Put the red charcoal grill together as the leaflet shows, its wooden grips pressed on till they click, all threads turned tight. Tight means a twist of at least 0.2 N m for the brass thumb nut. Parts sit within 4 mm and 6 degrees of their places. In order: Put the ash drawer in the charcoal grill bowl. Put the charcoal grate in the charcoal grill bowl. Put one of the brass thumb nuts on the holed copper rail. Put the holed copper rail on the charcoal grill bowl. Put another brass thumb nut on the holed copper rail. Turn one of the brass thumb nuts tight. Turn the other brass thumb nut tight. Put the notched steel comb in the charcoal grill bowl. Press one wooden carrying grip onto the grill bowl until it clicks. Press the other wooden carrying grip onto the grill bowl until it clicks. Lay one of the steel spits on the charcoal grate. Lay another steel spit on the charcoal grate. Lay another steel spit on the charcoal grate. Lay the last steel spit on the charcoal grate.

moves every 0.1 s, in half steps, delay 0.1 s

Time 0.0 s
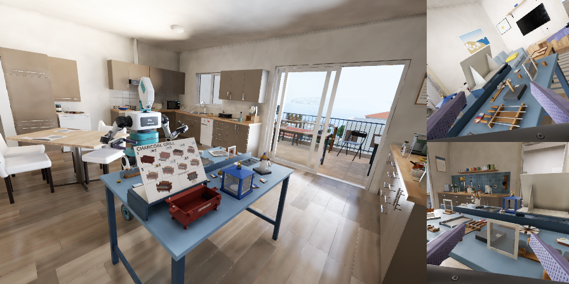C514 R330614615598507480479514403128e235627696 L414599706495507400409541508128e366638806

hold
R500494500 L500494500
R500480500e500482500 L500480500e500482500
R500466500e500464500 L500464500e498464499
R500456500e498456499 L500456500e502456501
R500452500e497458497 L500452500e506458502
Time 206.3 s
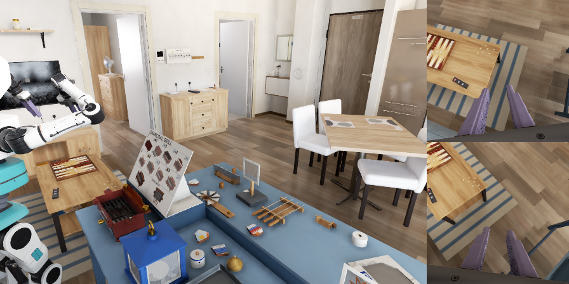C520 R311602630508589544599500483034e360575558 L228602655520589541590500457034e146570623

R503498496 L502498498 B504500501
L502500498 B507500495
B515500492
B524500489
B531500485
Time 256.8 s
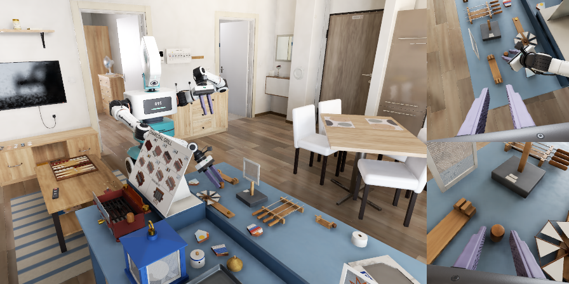C520 R511691593560574471456500410047e399619623 L493602654523589460413500451034e513571741

hold
hold
R500500498500502500460
R500500498500502500460
R500500500500500500460
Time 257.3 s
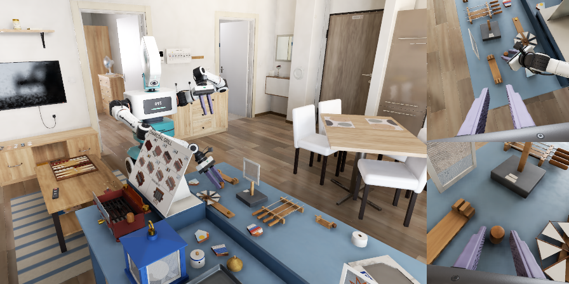C520 R511691593560574470456500410035e400619624 L493602654523589460413500451034e513571741

R500500502500500500466
hold
hold
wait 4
R500474500
R500444502
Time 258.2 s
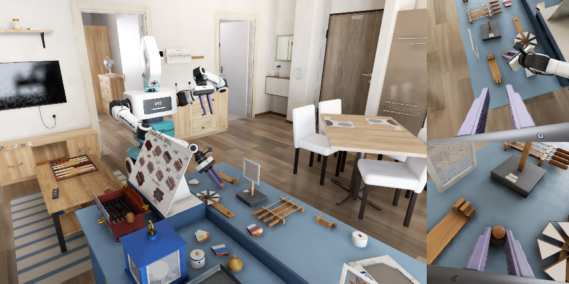C520 R511691593560574470456500410027e400619624 L493602654523589460413500451034e513571741

R498420512
R494414529
R488434559e485454475
R481460586
R469472596500502502500
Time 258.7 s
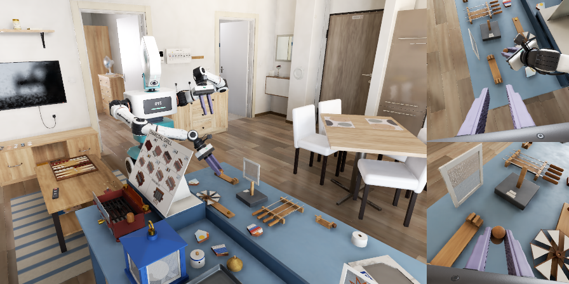C520 R509672603560574470456500410027e395607615 L493601654523589460413500451034e513570741

R456472589502504502500
R436470567505504505500
R416466542507502505500
R405464518507502505500
R400464500509502508500
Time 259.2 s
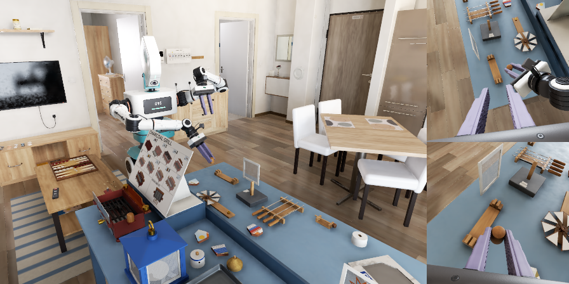C520 R494664621558576470453501412027e387602609 L493602654522589460413500451034e513571741

R399464494508502510500e426466463
R399466494509502508500e423466466
R398466492507502507500
R398466492507502507500
R400464492509502508500
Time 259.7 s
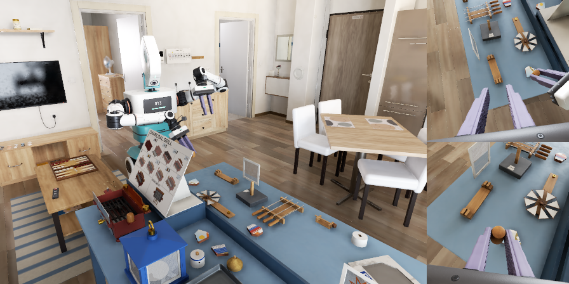C520 R466653620553581475452504413027e366595599 L493602654522589460413500451034e513570741

R400464492508502510500
R398464492508502510500
R398464492509502508500e402478503
R400464492507502507500e402480509
R400466492507502507500e401486517
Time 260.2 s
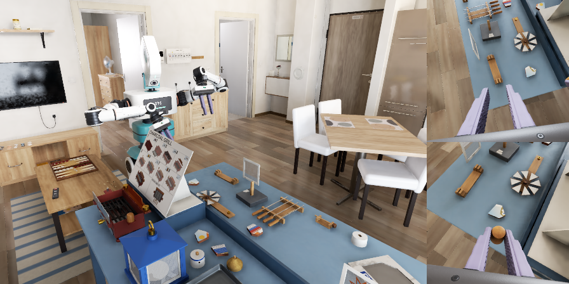C520 R438643618547586480450507414027e339589597 L493601654522589460413500451034e513570741

R399468486507502507500e397492526
R398468480507502507500e391496535
R400474468505502505500
R405480456504504503500
R411490444
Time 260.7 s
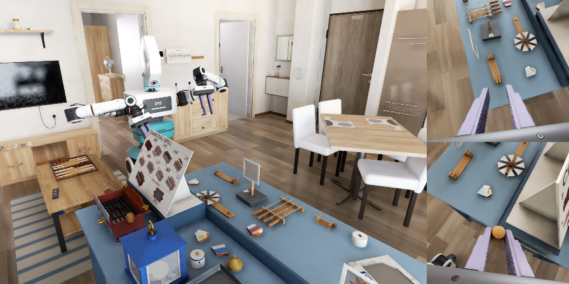C520 R408634612542589483447509415027e304589609 L493602654522589460413500451034e513570741

R418496431498502500500
R428504420494502499500
R438512414493502496500
R447518408491504494500
R454522405489504494500
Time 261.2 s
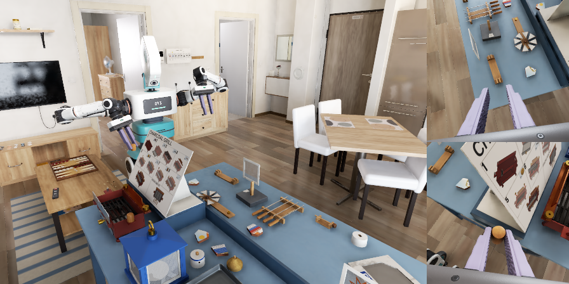C520 R389634594544588481446508416027e288594622 L493601654522589460413500451034e513570741

R458522404489502494500
R458524402489502492500
R458524402489502492500
R460524402489502492500
R460524402487502493500
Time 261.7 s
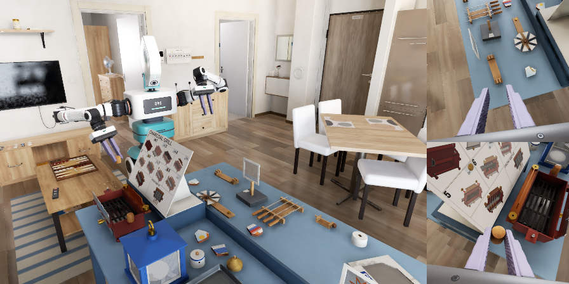C520 R377641567549582472445505417027e282595629 L493602654523589460413500451034e513570741

R460524404487502493500
R462526407489502492500
R466528414491502492500
R478538445493502496500
R492542478496502499500
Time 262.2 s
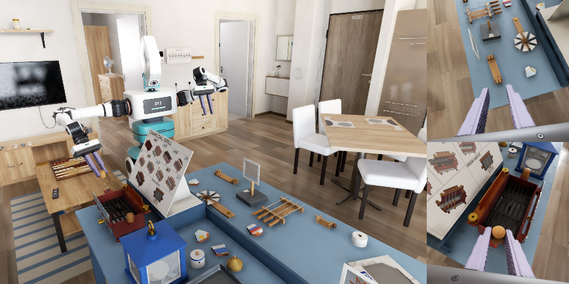C520 R365649539555575463444501417027e285596625 L493602654523589460413500451034e513570741

R499528496
hold
hold
hold
hold
hold
